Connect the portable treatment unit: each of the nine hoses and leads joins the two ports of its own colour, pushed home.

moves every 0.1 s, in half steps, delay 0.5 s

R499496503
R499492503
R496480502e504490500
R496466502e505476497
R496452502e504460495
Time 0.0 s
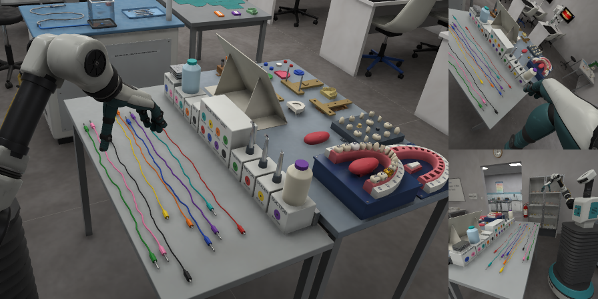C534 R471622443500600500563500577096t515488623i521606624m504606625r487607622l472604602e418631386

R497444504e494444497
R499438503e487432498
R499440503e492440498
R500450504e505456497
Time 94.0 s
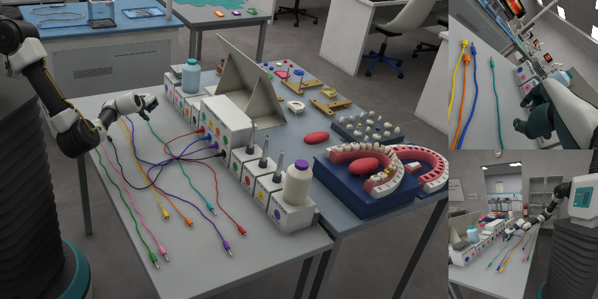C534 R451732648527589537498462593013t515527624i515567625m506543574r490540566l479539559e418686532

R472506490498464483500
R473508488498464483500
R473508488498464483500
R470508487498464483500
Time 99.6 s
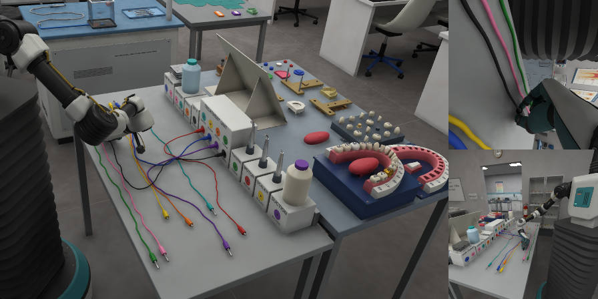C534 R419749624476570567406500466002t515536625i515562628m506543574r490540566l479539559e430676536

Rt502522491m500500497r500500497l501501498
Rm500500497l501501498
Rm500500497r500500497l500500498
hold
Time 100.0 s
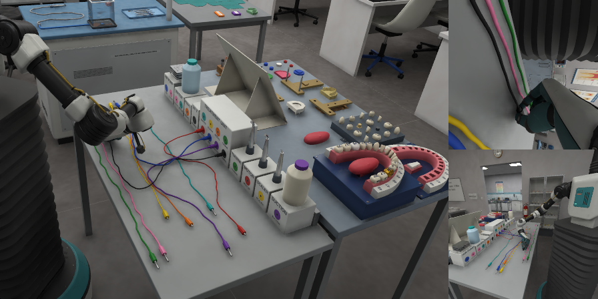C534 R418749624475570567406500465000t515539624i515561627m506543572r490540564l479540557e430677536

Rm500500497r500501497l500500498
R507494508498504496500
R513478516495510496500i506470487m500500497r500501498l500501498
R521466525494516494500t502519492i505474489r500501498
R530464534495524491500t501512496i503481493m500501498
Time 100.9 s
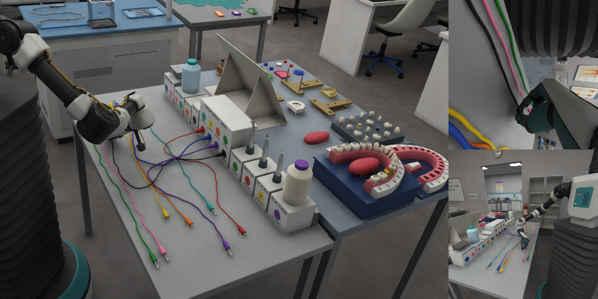C534 R421746626480572566405501470000t515538624i515561627m506544565r490541557l478541552e431675536

R551486531498538496500
R555488529498538496500
R556492528501536497500
R561494528503536496500t502516495i502483494
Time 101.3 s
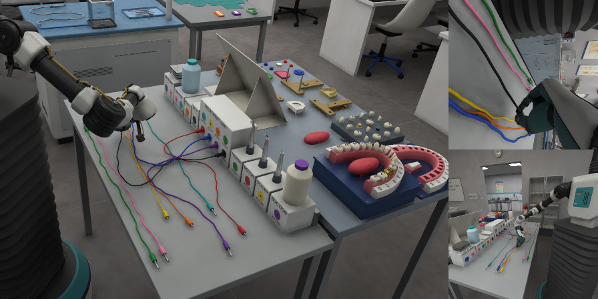C534 R430741633499575566400506492001t515536625i516559627m506545563r490543556l478542551e436669536

R565496528503538496500t502514495i502484494
R566496530504538498500
R567496532504536500500t502517494i503482493
R570494532504536500500t502519493i503480493
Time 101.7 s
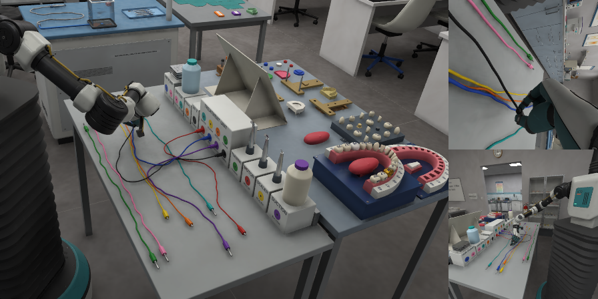C534 R444739640520576562403508521001t515536625i516560627m506545562r490543556l478542551e437667537

R569492531504538500500t502522492i504478492
R567492527506538499500t502524490i504476490
R568492520507536501500t503526489i505473488
R568492516507536501500i501472487
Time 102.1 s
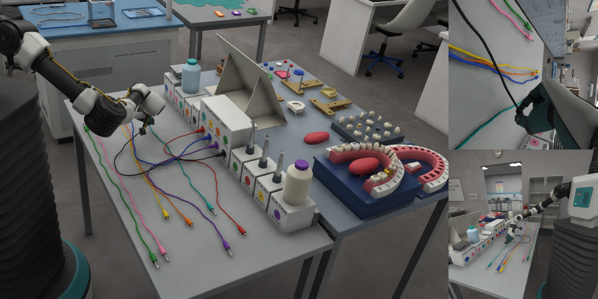C534 R457739645535575557410508544001t515536625i516559626m506545562r490543556l478542551e436670539

R565494510507534501500t506520492i501475489
R559498504507530501500t507523491i505474489
R548502501507522501500t506524490i505473488
R535506501504514498500t504525489
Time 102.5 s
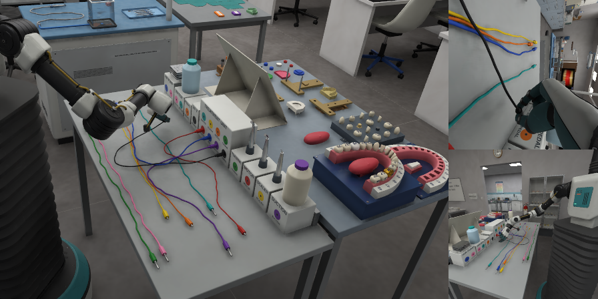C534 R474737651550573547427505568000t513538624i519559627m506545562r490543556l478542551e433678546

R522506502502508499500t501519493i503480492
R507502501t500512496i502486495
hold
hold
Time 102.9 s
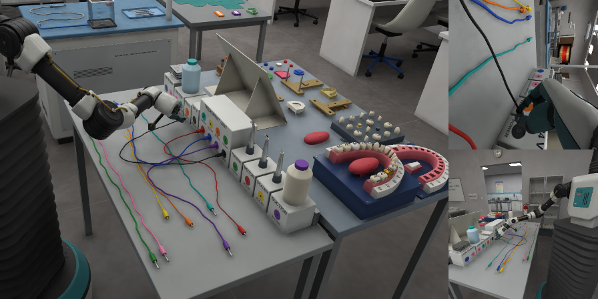C534 R486737652557572540442501581000t516537624i515559626m506545562r490543556l478542551e431680549

hold
hold
R497494499
hold
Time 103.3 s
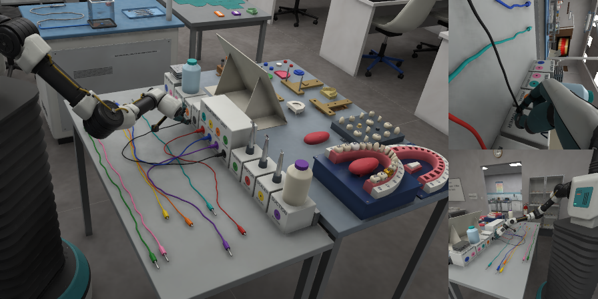C534 R490739652559571538446500584001t517536624i515560626m506545562r490543556l478542551e431682552

hold
hold
R500498504501504497500
R505500509501508497500
R505498509
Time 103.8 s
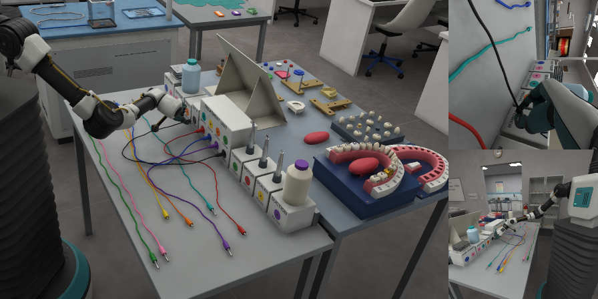C534 R490739652559571538446500584001t516536624i516560626m506545562r490543556l478542551e431682552

R505496504
hold
R501496502
R501496502
hold
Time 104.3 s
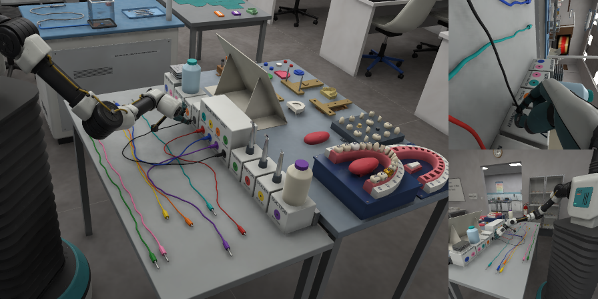C534 R491739653561570537448500585001t516536624i516560626m506545562r490543556l478542551e430683553

R501496502
hold
R504496503t499513496
R505498502500498500500
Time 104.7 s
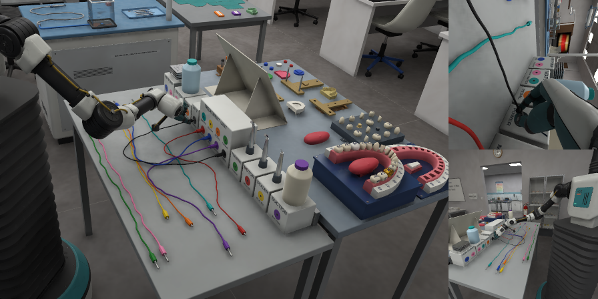C534 R492739654561570536449500586001t516536624i516560626m506545562r490543556l478542551e430683554

R506496503t499514495i502484495
R507496505t500517494i503482494
Rt500519493i503480493
R504496503t500521492i504477491
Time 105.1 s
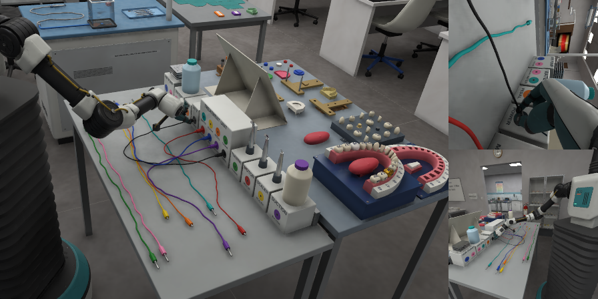C534 R493739654561570536449500586001t517536624i516560626m506545562r490543556l478542551e430683555

Rt501523491i505475490
Rt501526489i505473488
R504496503
R506496503501498497500t503535483i508464481m500500501
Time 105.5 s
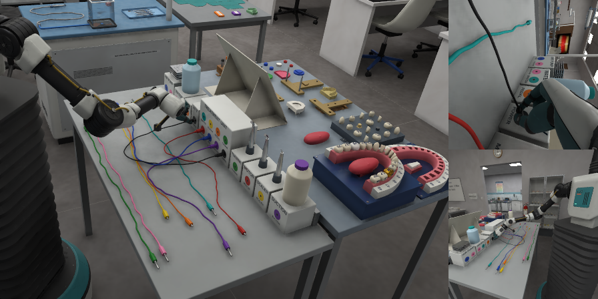C534 R494739654560571537448500585001t516536624i516559627m506545562r490543556l478542551e430683556

R509496504501496497500t503538480i508461478
R513494507500496500500t503538479i508461477
R515494508500496500500
R517496507499494498500t503537480i508460477
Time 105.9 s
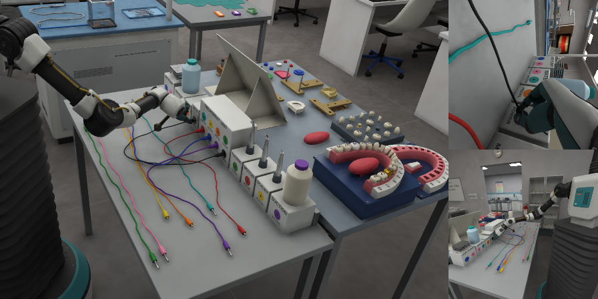C534 R494739654560571537448500585000t516537624i515559626m506545562r490543556l478542551e430683557

R517496507501494497500m500500499
R517494507501496497500
Rt501534482i508458476
Rt502535481
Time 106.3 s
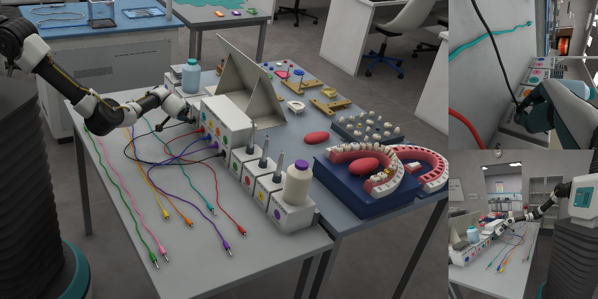C534 R494739654560571538446500584000t516537624i516559626m507545563r490543556l478542551e431682558

hold
hold
R507496505501504497500t501531484i507461479
R499496503501508497500t501528486i507463481
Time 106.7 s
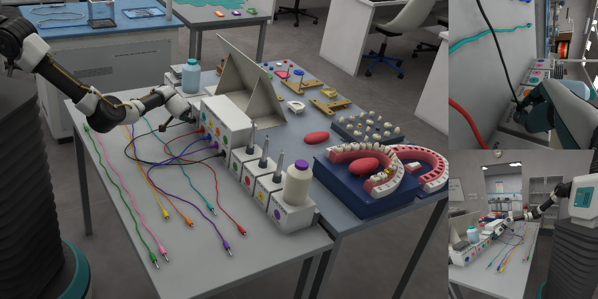C534 R495739655558571541442500582000t518540623i516561627m507545563r490543556l478542551e432681560

R492496502501510497500t501526487i506465483
R488496500499508498500t500520491i504473489
R488494500500506500500t501507498i502491498
Rt501500500i500501500
Rt502498500i499503500
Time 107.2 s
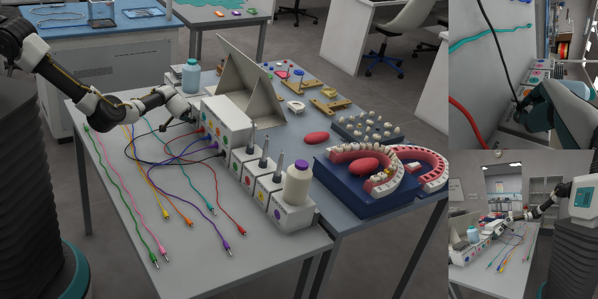C534 R495739655558571541442500582000t518540623i516561627m507545562r490543556l478542551e432681560

R493496499t501497499i499505499
Rt500492499i499506498m500499505r500498504l501498503
Rt498491500i499503499m500499504r500499504l501497504
Rt498494501m500499509r500498507l500499504
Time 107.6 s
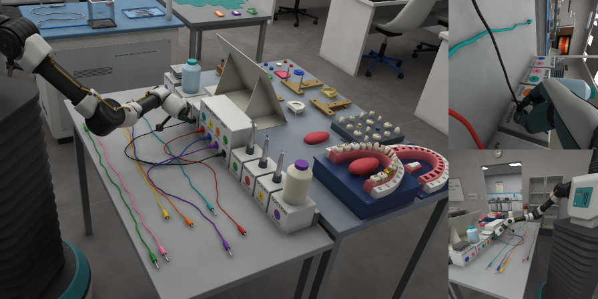C534 R495739655560570537447500585000t517538624i517561627m507545562r490543556l478542551e431683557

R496494500t498497501m500500505r500500504l501498503
R483478502501494497500r500500504l501498503
R466460505501486497500m500500502r500500502l501499503
R447450511498474496500m500500502r500500502
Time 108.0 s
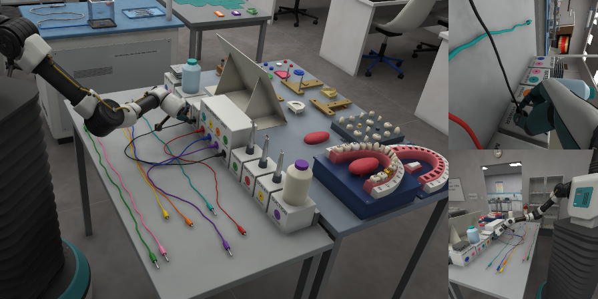C534 R494739655560570537447500585007t518534624i516566626m507544563r490542556l478542551e430683557

R432452517496466497500m500500502r500500502
R426466520496462497500m500500502l500500501
R426482520496460500500r500499501l500500501
R427498521496460500500
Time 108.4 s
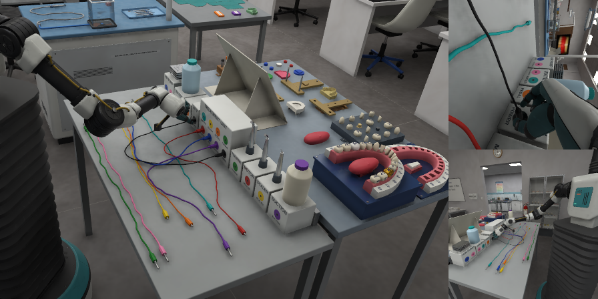C534 R493738655560570538446500584014t515527625i515567626m507543571r490541563l479539556e431682556

R428506523496460502500
R427514524499460503500
R425514525500460504500
R423514526500462504500
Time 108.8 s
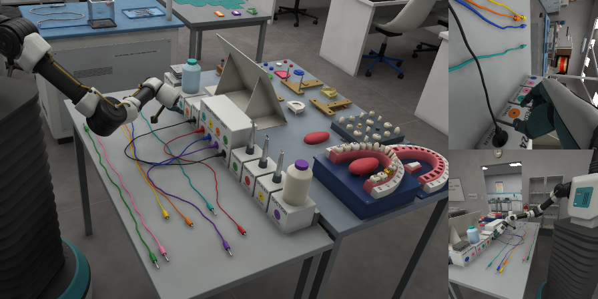C534 R478729658551570551427503568014t515527625i515567626m507543573r490541566l479539559e434677551

R422510524501460502500
R423504521500460500500
R425500518500460500500
R427498517499460498500
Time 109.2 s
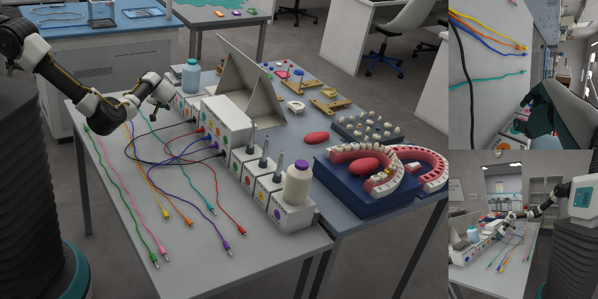C534 R463731663534571562411503545013t515527625i515567626m507543574r490540566l478539559e431682557

R429498516497462499500
R430500518497462499500
R431502519498462501500
R434506520499464503500
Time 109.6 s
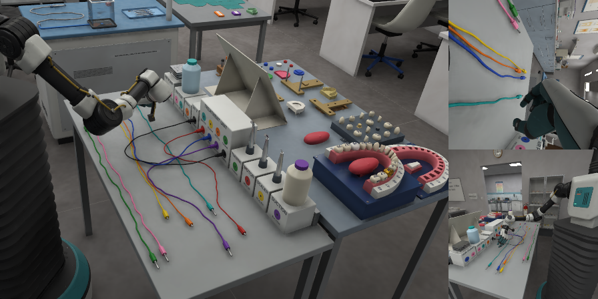C534 R448733668517571569402502521013t515527625i515567626m507543574r490540566l478539559e427686563

R439506522499468503500
R450510518499474503500
R462510514500482504500
R479506507501490502500
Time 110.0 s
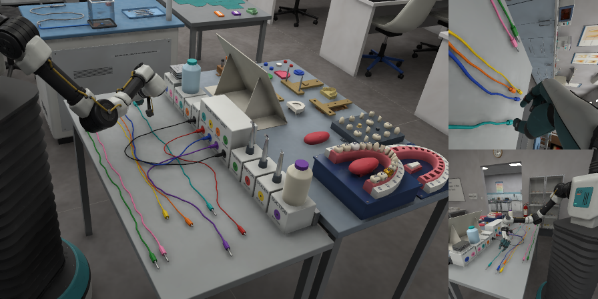C534 R431734672495571570401503490013t515527625i515567626m507543574r490540566l478539559e420692576

hold
R497496499500500500500
hold
hold
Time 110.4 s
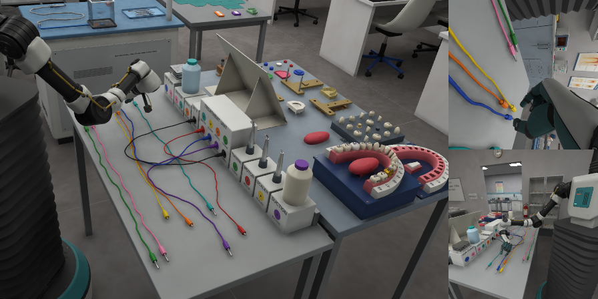C534 R420736676480571567405501470013t515527625i515567626m507543574r490540566l478539559e414694584

hold
R499510498t500501500i500498500
R499524498t500507498i501492498r500500499
R498536496t500503500i500496500r500500501
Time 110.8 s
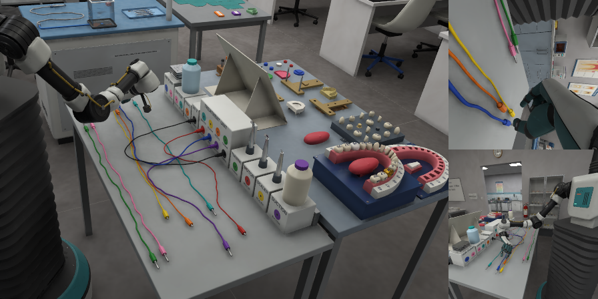C534 R417737677476571567406500466013t515527625i515567626m507543574r490540566l478539559e413694587

R499538498t501508498i501492498m500500499r500500499
R499534498t501514496i502486495m500500497r500500497l501501498
R497528499t500499500i500502500m499500501r500501500l500500501
R496520497t499494502i499507502r500500501l500500501
R499516498t499490503i498510503
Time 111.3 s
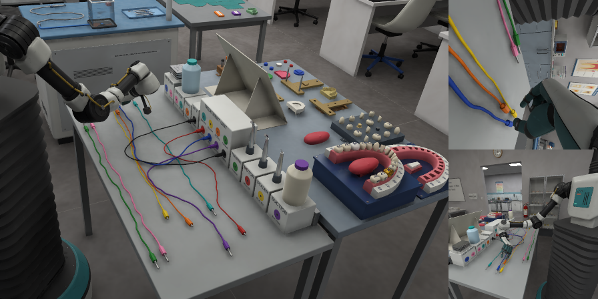C534 R417740677476571567406500466010t515529624i515565625m507543574r490540566l478539559e412694588

R500508500t500494502i499506502
Rt500498500i499504501
Rt501500500i499504501
Rt500507500i500496501
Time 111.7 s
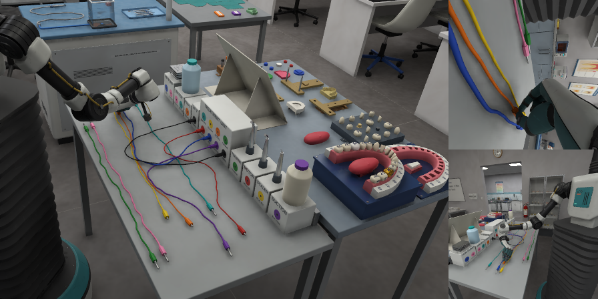C534 R417747677476570567406500466000t516539622i517555623m507543572r490540564l479539558e411694590

R496502500t500506500i500496500
Rt500506500i501493500
Rt500502499
Rt501510497i502487496m500500499r500500499l501500499
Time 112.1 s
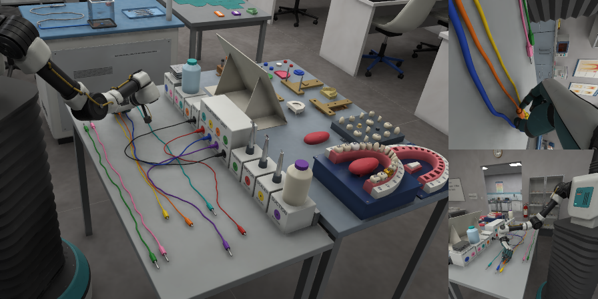C534 R418749676476570567406500466009t514529625i515563625m506543575r490540566l478539560e410694591

Rt502520493i504478491m501500497r500500497l501500497
Rt503526490i505472488
Ri505473488m500500497r500500497l501500497
Rm500500497r500500497l501501497
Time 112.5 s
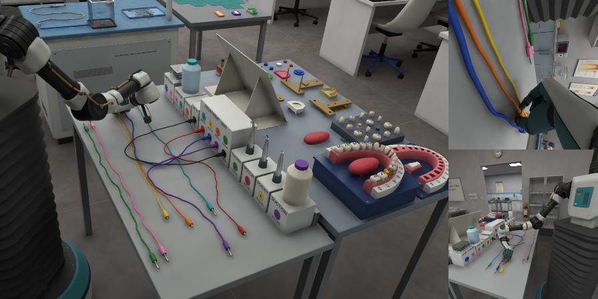C534 R418749676476570567406500466003t515534625i515561626m506543575r490540566l478539560e410694591

Rm500500497
Rm500500497r500500497l500500498
Rm500500497r500501497l500500498
R504496500499504498500
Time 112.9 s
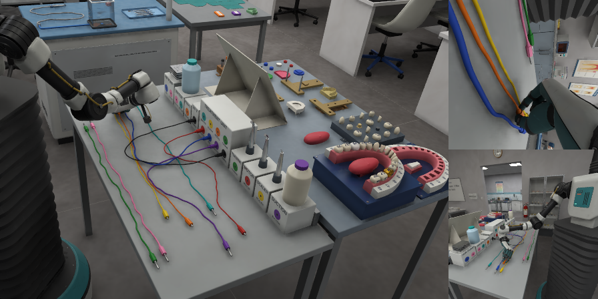C534 R417749676476570567406500466000t515535624i516558626m507543572r490540563l479539557e410694591

R512484500498512496500m500500497r500501498l500501498
R524474498498520496500
R532474496500530496500m500500497r500501498
R539482492500536496500
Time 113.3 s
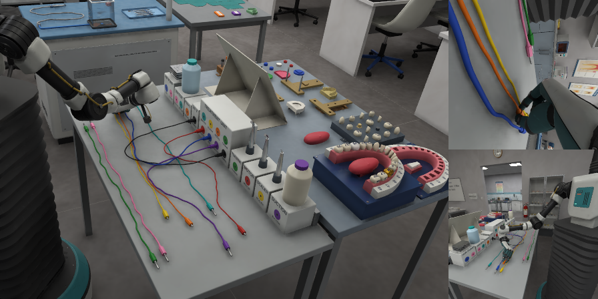C534 R417749676476570567406500466000t515536624i516558626m506544568r490540559l479540554e410694591

R544486492501538497500m500501498r499501499l500501499
R548488492502538499500
R550490491500538500500
R554490491500538500500
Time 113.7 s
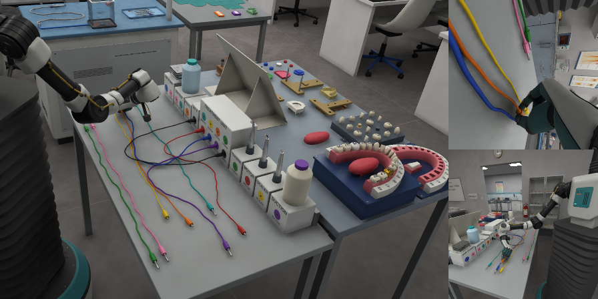C534 R422746676484572568403501475000t515536624i516558626m507544565r490541557l479540552e412694587

R558488494501538502500
R556488499501538502500
R556488502500540500500
R554486503501540497500
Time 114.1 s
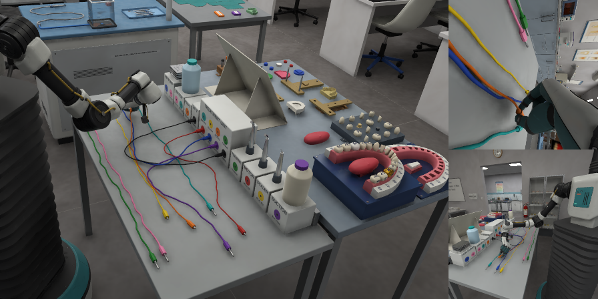C534 R432744675504572570400503503001t515536624i516558626m507545563r490542556l478541551e415695577

R552484504501538497500
R549484503502538499500
R548484501502540499500
R548486497504540498500
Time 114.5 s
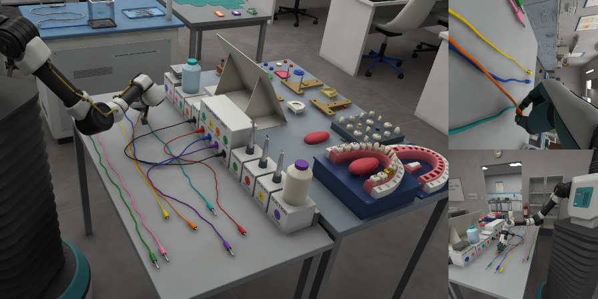C534 R445742674522572566405501530001t515536624i516558626m507545563r490542556l478541551e419693570

R547486495504538498500
R549486489502538499500
R550488484502538499500
R551492481502536499500
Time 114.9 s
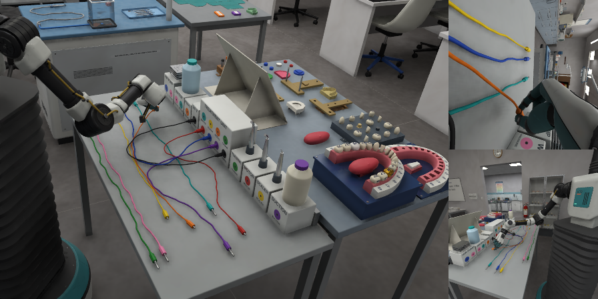C534 R457740675539572557417502555001t515536624i516558626m507545563r490542556l478541551e420693568

R550498482503532501500
R542504486501524502500
R535510493498516501500
R521508497497510499500
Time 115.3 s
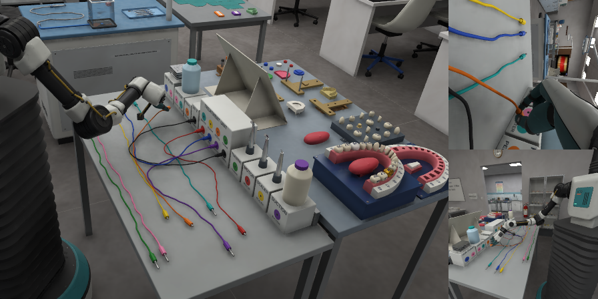C534 R470737672556571544437501578001t515536624i516558626m507545563r490542556l478541551e419693565

hold
R499498498
hold
hold
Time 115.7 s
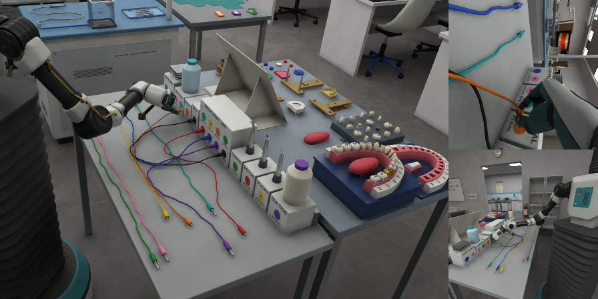C534 R479738669561571534451499587001t515536624i516558626m507545563r490542556l478541551e419693566

R504494503502502499500
R508494507502506499500
R507494508
R505496504
R504496503
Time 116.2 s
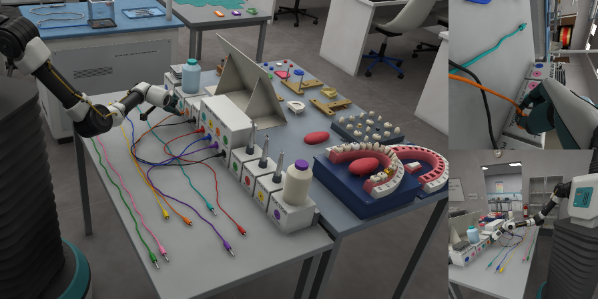C534 R481739669562571532454500589001t515536624i516558626m507545563r490542556l478541551e419694568

hold
R501496502
hold
R501496502502498499500
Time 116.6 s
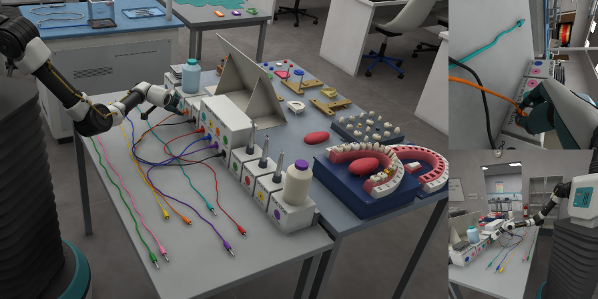C534 R483739670563571531457500590001t515536624i516558626m507545563r490542556l478541551e418694569

R504496503502496499500
R506496503500494500500
R508494502500492500500
R509494504499490498500
